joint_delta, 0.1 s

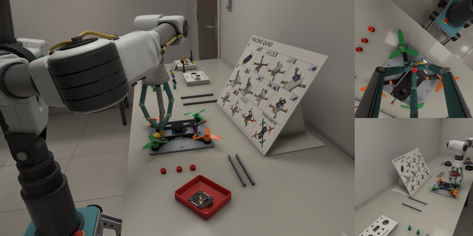R joints 111 44 -91 113 -81 93 150, 469 -111 57, 0 0 -100, -14 99 0, 10, tips 0 -10 199, 10 6 199, -9 6 199. Torso joints 211. Base. Camera 468 -859 428, 7 90 -42, 99 -11 -8

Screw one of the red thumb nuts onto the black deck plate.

R500500500500500500500504t500497500i502501500m498501500 B500500500
